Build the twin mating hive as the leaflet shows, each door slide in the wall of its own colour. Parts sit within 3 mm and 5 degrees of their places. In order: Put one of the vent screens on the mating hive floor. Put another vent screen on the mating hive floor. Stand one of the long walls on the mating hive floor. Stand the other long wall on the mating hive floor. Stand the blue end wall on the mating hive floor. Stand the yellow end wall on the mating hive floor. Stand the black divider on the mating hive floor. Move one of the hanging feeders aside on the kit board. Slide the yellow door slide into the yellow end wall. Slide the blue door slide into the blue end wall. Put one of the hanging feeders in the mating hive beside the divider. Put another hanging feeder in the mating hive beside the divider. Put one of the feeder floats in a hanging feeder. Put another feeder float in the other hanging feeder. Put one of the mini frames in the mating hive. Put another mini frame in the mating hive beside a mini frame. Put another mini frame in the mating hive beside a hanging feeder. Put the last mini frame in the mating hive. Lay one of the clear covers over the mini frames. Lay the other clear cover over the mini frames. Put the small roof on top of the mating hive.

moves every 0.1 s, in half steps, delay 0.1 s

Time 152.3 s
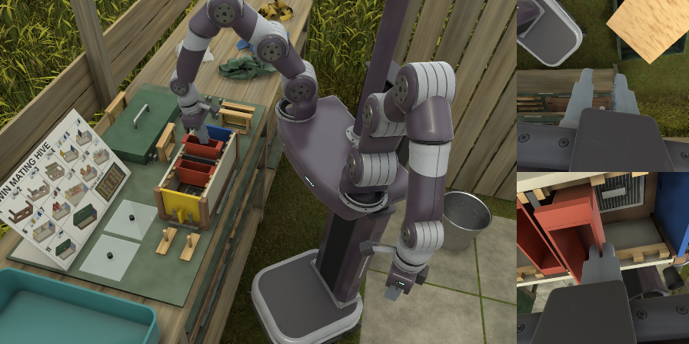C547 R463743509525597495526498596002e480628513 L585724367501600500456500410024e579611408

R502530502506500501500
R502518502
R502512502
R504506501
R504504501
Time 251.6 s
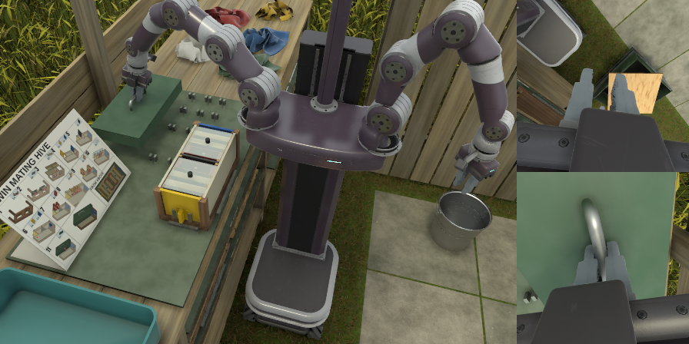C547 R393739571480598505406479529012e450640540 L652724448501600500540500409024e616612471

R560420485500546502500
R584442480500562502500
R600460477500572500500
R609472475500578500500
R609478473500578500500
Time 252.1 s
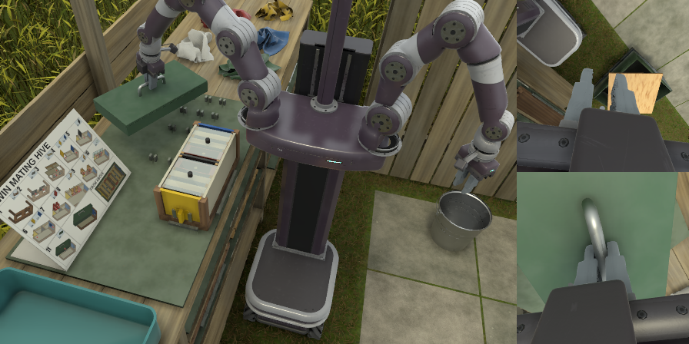C547 R414727566485598516438478575012e465623532 L652724448501600500540500409024e616612471

R606480468500580500500e549458471
R599482465500578498500e526474481 Le500502500
R592482457500578498500e539466467
R584482449500578500500e544476462
R575480440500578500500e543480460
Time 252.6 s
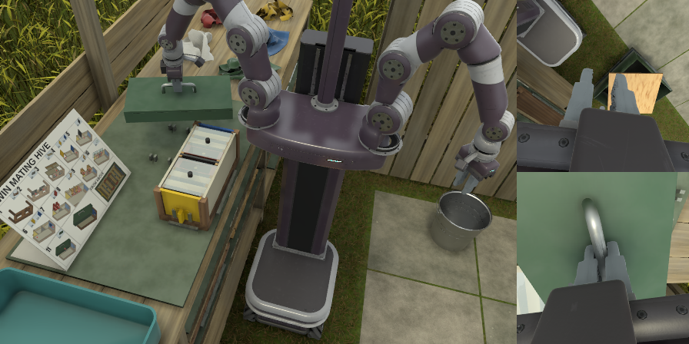C547 R439724557500598521505479598012e476614524 L652724449501600500540500409024e615613471

R569480432500580498500e536482460
R558482424500580498500e532486462 Le507494497
R549482416500578500500
R539482408500576500500
R532484400500578500500
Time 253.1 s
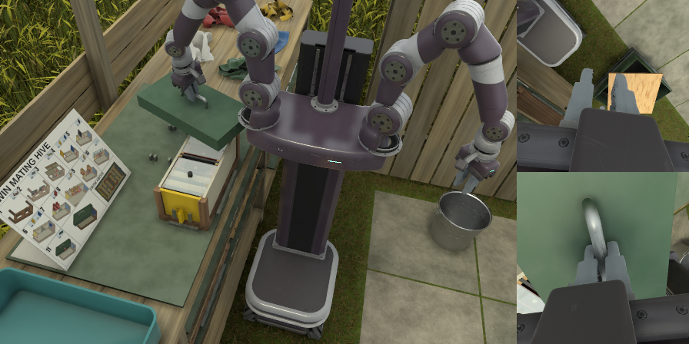C547 R453720537514598517569478569013e485610514 L652724448501600500540500409024e616612471

R527486393498580498500
R527488387496586497500
R523488384496588497500
R521494384496590497500
R520506392494586499500
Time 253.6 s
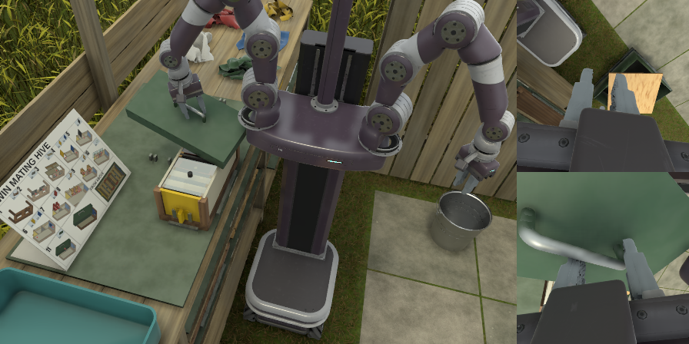C547 R458717510522597505597477512030e489609507 L652724448501600500540500409024e616612471

R512516411496574499500
R505520444496548499500
R500514478
R501506494
hold
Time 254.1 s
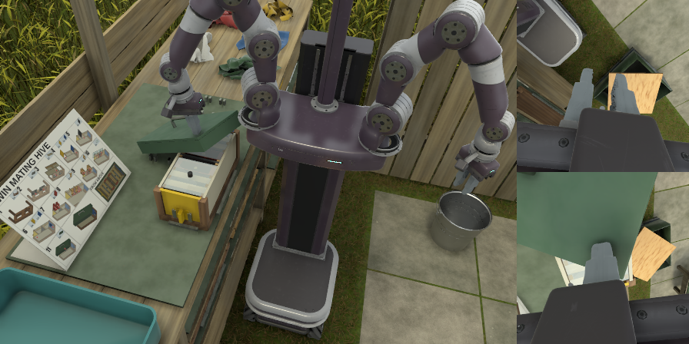C547 R459720497523597496595477478000e487610505 L652724448501600501540500409024e616612471

R500498498500500500500
hold
R500498500
R498496502
R495492503
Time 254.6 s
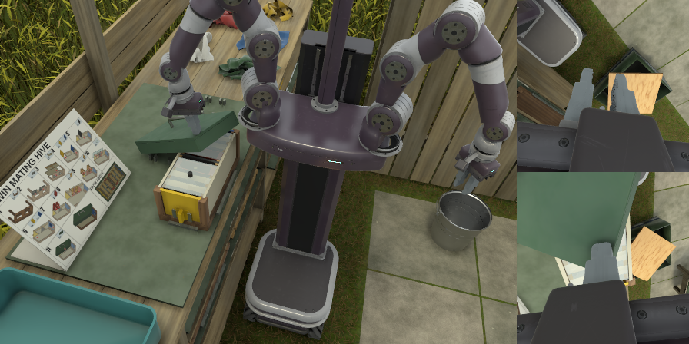C547 R459720497523597496595477478000e487610505 L652724448501600501540500409024e616612471

R493490503
R493490503
R493488503
R491488504
R491486504
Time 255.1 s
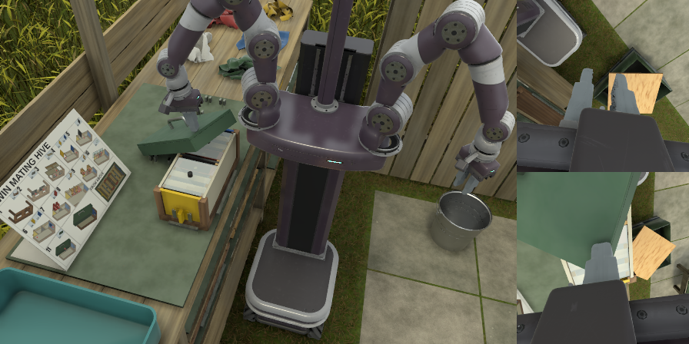C547 R457717498523597495595477478000e488609505 L652724448501600501540500409024e616612471

R491482504
R491478504500500500536
R495470503
R498462502
R498466500e516486501 Le500502500
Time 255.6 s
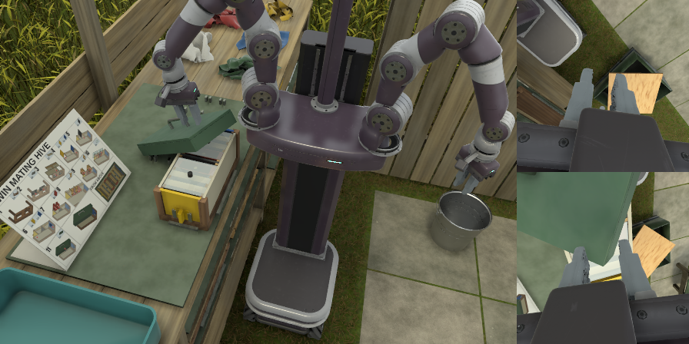C547 R456710499523597495595477478036e492608506 L652724448501600501540500409024e616612471

R500478500
hold
R500498500
hold
hold
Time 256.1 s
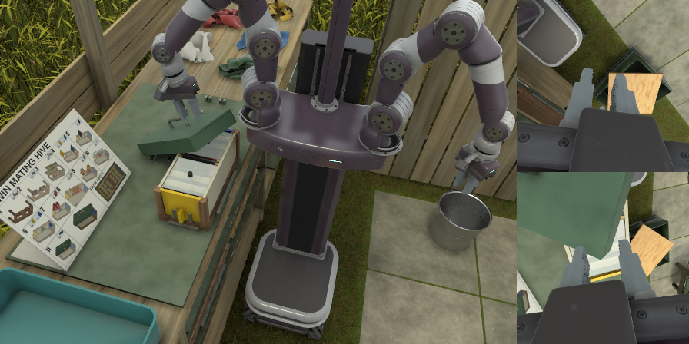C547 R456707499523597495595477478036e493606506 L652724448501600501540500409024e615612471

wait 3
R500500502
hold
hold
R498500502500498500503
R491504513499490504500
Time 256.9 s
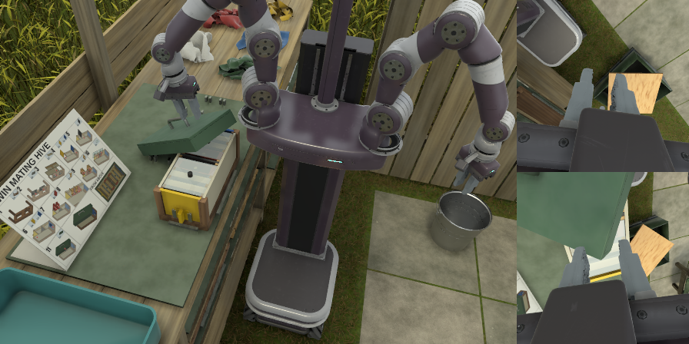C547 R456707500523597495595477479039e493606506 L652724448501600501540500409024e615612471

R482506527497478505500
R473510544492464509500
R464512556490452510500
R458514565487446512500
R456518569485442511500
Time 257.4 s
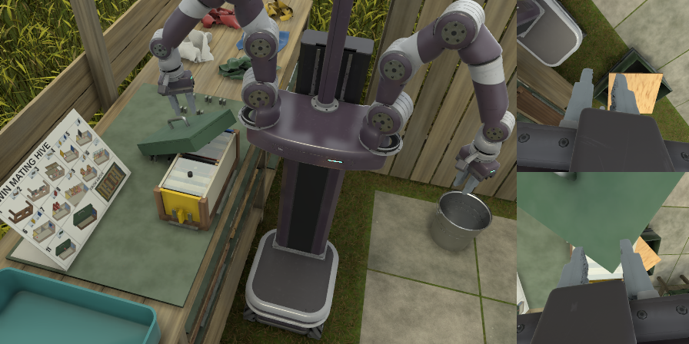C547 R448710511517598494598484513039e488608509 L652724448500600501540500409024e616612471

R456526569486440509500
R460534566486442507500
R464550560487448505500
R467562555487452505500
R470568549489458504500
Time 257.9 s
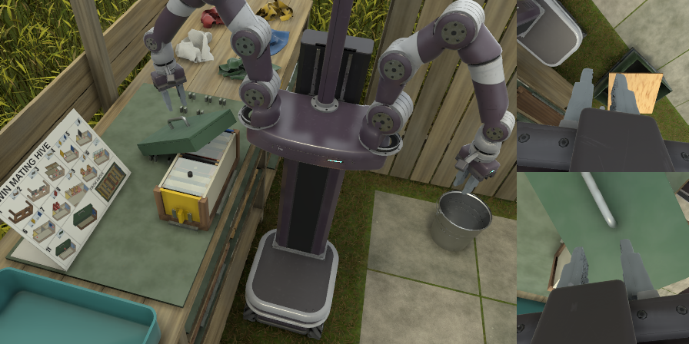C547 R438721528514598488580496559039e472615519 L652724448500600501540500409024e616612471

R475566544491462502500
R481554535492468500500
R487538524494476501500
R493520513498488502500
hold
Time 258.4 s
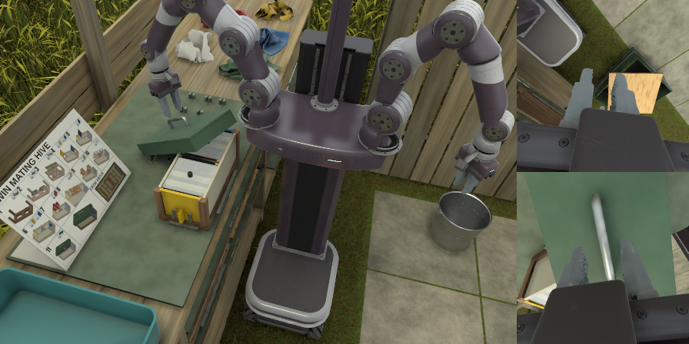C547 R433733536517597484563501577039e461624527 L652724449501600500540500409024e616612471

hold
hold
hold
hold
R503514496
R505530495
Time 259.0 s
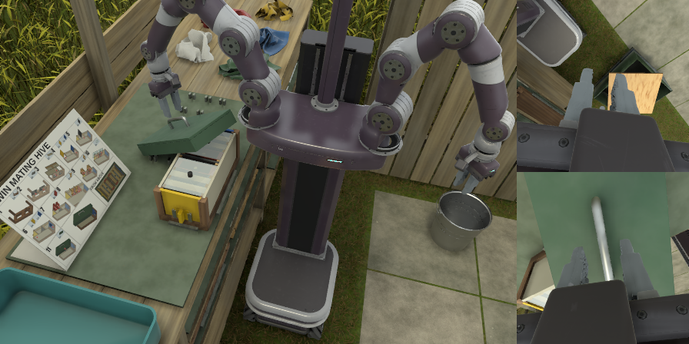C547 R433733536517597485563501577039e461624527 L652724448501600501540500409024e615612471

R507536493
R507534493
R507528495
R505522495
R503512496
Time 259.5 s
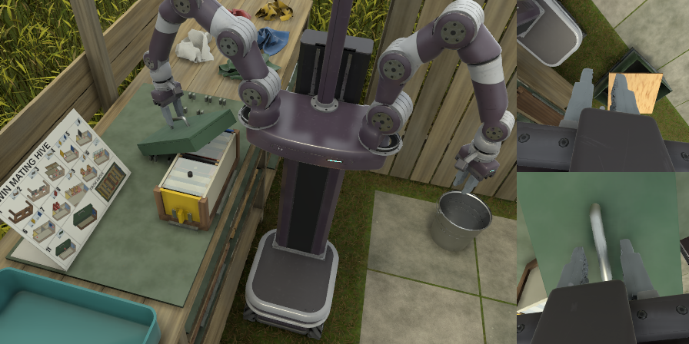C547 R434742535517597485563501577039e457629529 L652724448501600501540500409024e615612471

hold
hold
R502498498500500500461
hold
hold
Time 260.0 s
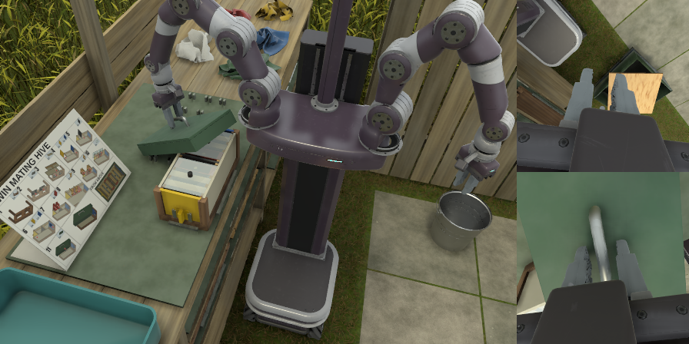C547 R435743535517597485563501577011e457629529 L652724448501600501540500409024e615612471

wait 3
R500494500
R498486500
R498472500
R500460500
R502446498505500505500
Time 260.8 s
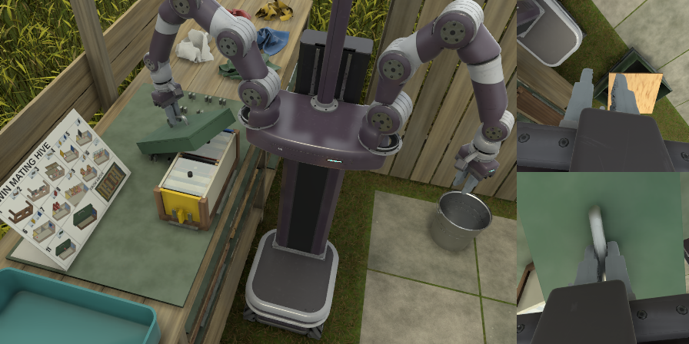C547 R434740535517597485563501577012e459626528 L652724448501600500540500409024e615612471

R500438500510500512500
R502436498511498516500
R500436500513498517500
R500440500513500515500
R498446500511500515500
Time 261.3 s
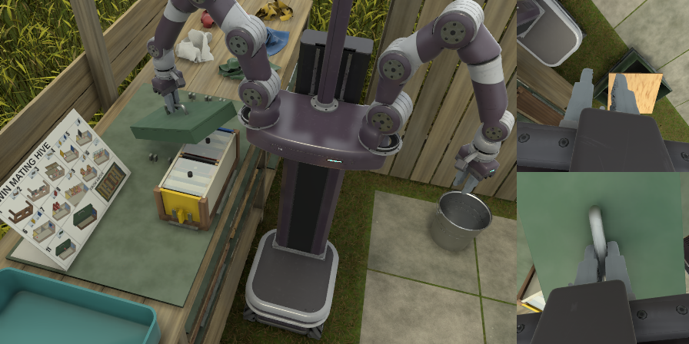C547 R434726535504600496563501578012e473615520 L652724448501600500540500409024e615612471

R500460500508500512500
R500472500505500507500
hold
R500492498
hold
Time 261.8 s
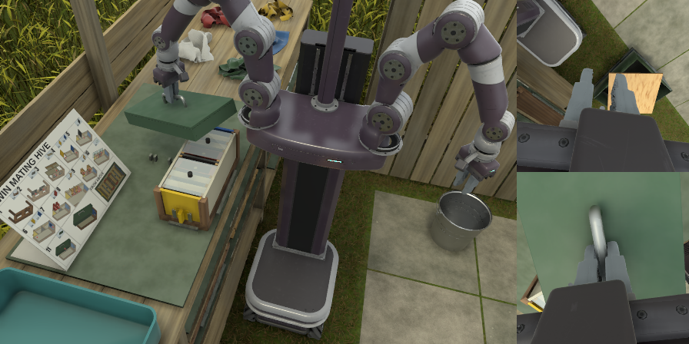C547 R434719535496600502563501578012e480612517 L652724448501600501540500409024e615612471

hold
R500496500504500503500
R500494500507502507500
R500494500512506513500
R500494500515514515500
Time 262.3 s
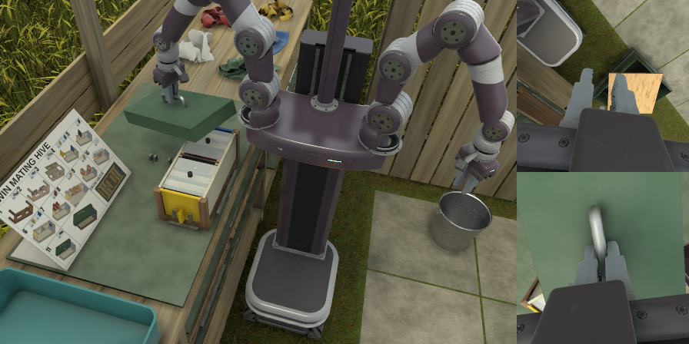C547 R434719536492600506564501577012e482611516 L652724448501600500540500409024e615612471

R500494498517524516500
R501492496519530516500
R506494489520538514500
R516496479516546509500
R527496465511550506500
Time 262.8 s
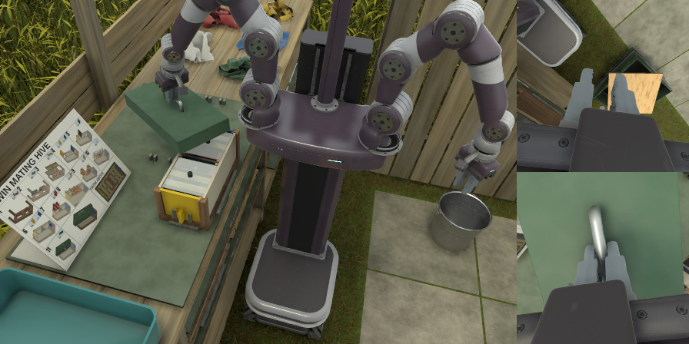C547 R435718536484595528583497556012e487611510 L652724448501600500540500409024e615612471

R535496450504550503500e500498478 Le500502500
R543500439500552500500e496496479
R546502432498552500500e496500477
R549506428498550500500e500504478
R550506424498548502500e495502475
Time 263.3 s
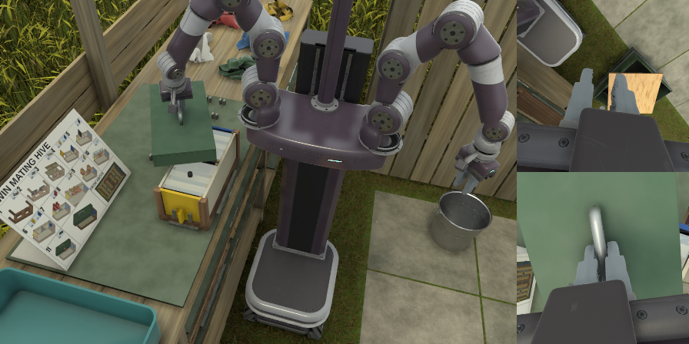C547 R444719521499593537599497510012e487611504 L652724448501600501540500409024e615613471

R549508426498542500500e489498473 Le502500498
R547510428498536500500
R543510437498528500500
R535508448498520500500
R526504462
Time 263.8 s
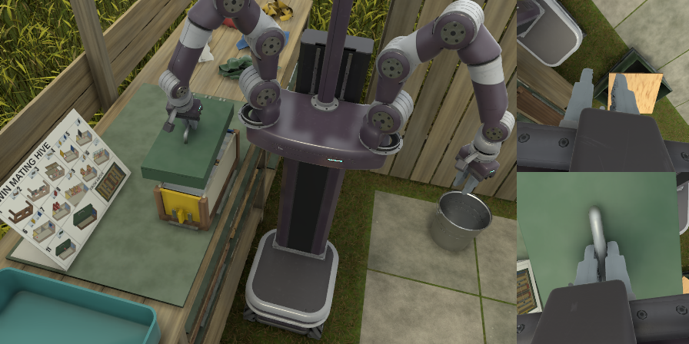C547 R456722504511593535597498477012e485612498 L652724448501600501540500409024e615612471

R517502475
R509500487
R503498495498502498500
hold
hold
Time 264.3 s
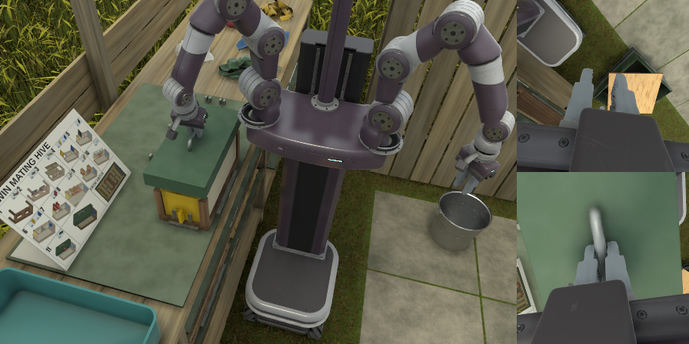C547 R459723499513593534596497474012e485612496 L652724448501600501540500409024e615612471

R502502502501502496500
R502510502500502492500
R502518500
R502524500498500498500
R502524498
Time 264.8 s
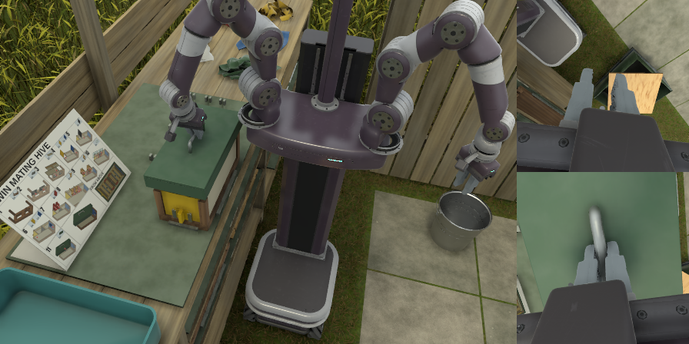C547 R459726499516593533596493473012e480614494 L652724448501600501540500409024e615612471

R502518498
R503508496
R503502495
R503504495502500500500
R503508496504500503500
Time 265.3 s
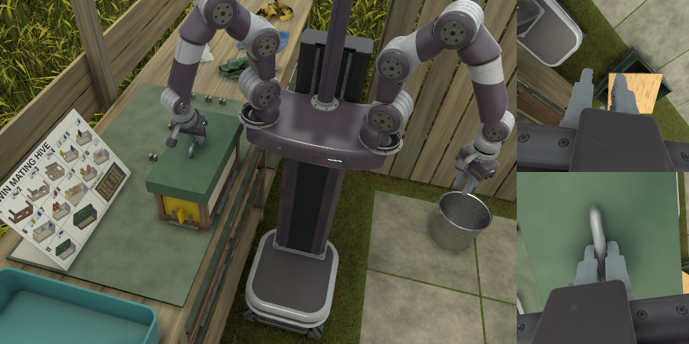C547 R460730498517593533596493473012e477616492 L652724448501600501540500409024e615612471

R500510500
R500508502502500502500
R500504502
hold
hold
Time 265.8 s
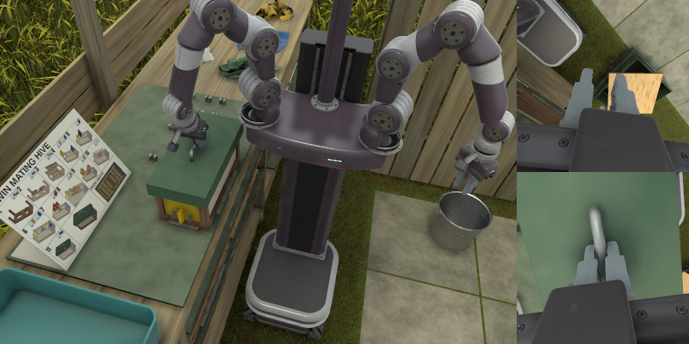C547 R460733499515592535596495472012e476618491 L652724448501600501540500409024e615612471

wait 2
R500506500
R500514498
hold
R500500498
R500498500500498502500
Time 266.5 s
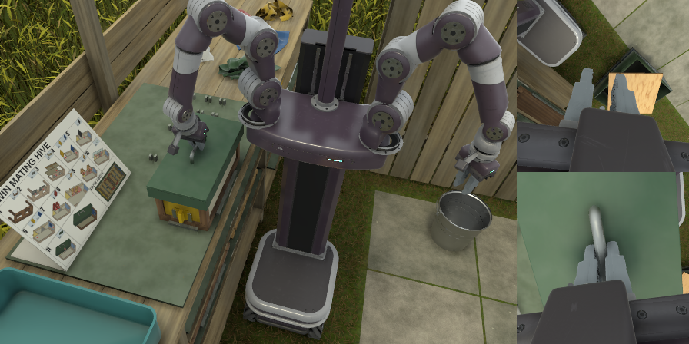C547 R460735498515592536596495472012e474619490 L652724448501600501540500409024e615612471

hold
hold
R500500500500500500513 L500500500500500500540
L500500500500500500540
L500498500500500500540
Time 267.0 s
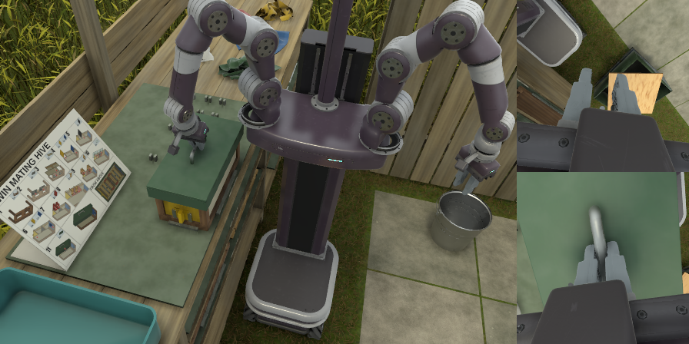C547 R460736498515592536596496472025e474619490 L652724448501600501540500409056e615612471

L500498500500500500530
hold
hold
R500496500
R495478493
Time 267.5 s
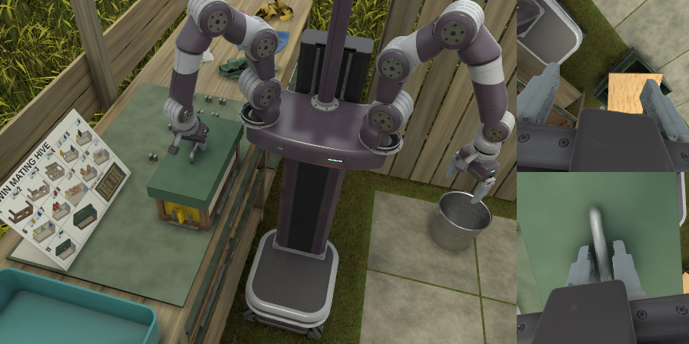C547 R460736498514592536596496473025e474619490 L652724448501600501540500409094e615612471

R493454486
R495432487
R498420491502500500540
R501426496500500500540
R502446500500500498540
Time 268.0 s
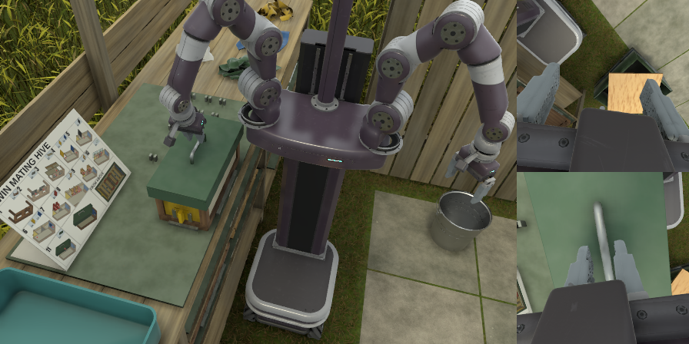C547 R458721496514592536596496473057e486611495 L652724448501600501540500409094e615612471

R502470502500500498529
hold
hold
R498500500
hold
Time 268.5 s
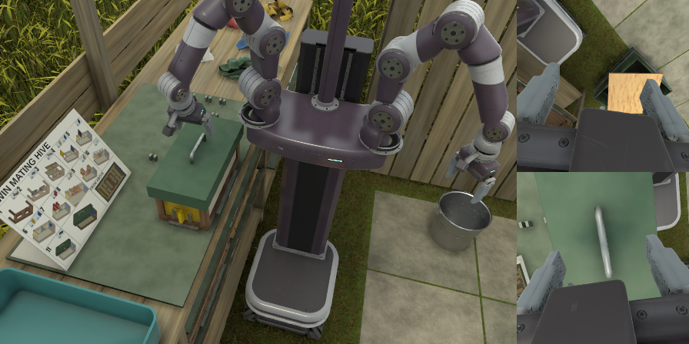C547 R459716496514592535596495473094e488610497 L652724448501600501540500409094e615612471

hold
hold
L498498500
hold
hold
L500500500
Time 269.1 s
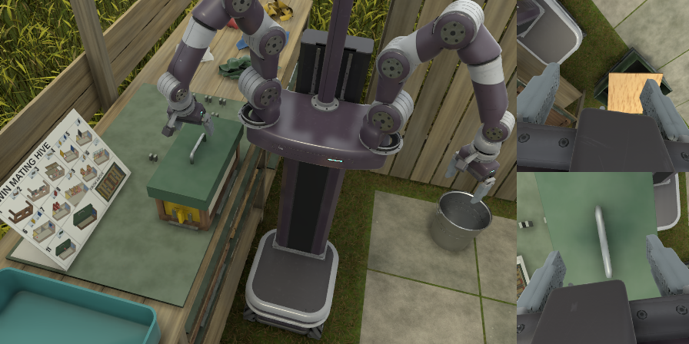C547 R459716496514592535596495473094e488610497 L652724448501600501540500409094e615612471

hold
hold
hold
hold
hold
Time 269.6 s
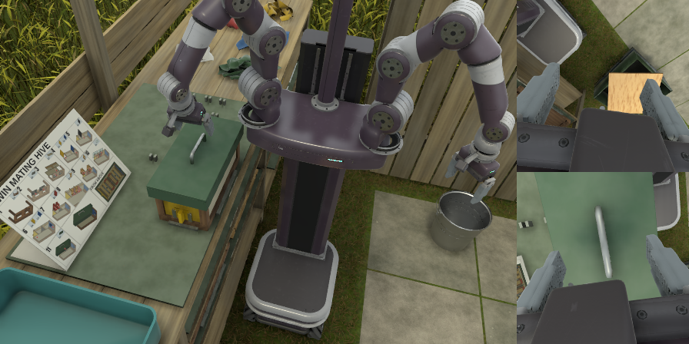C547 R459716496514592535596495473094e488610497 L652724448501600501540500409094e615612471

hold
hold
hold
hold
hold
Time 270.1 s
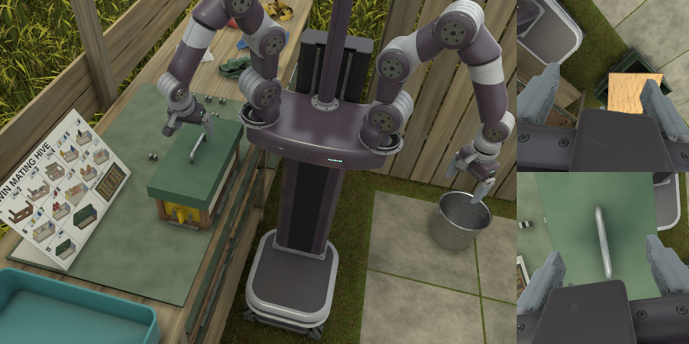C547 R459716496514592535596495473094e488610497 L652724448501600501540500409094e615612471

done
